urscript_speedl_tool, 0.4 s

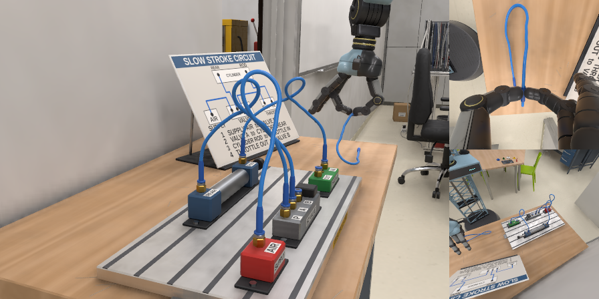R 353 209 1242, -11 99 -1, -90 -9 43, 0, tips 0 -14 158, 30 103 172, 0 10 161, -30 105 172. Base. Camera 319, 0 24 97, 100 0 0

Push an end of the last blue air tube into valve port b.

speedl(in_tool([0.122, -0.100, -0.198, 0.14, 0.59, -0.05]), a=5)
rq_move(255)
set_thumb([0.000, 0.004, -0.004])
set_index([0.000, -0.010, 0.003])
set_middle([0.000, -0.008, -0.007])
set_ring([0.000, -0.011, 0.006])
set_base([0.000, 0.000, 0.000])
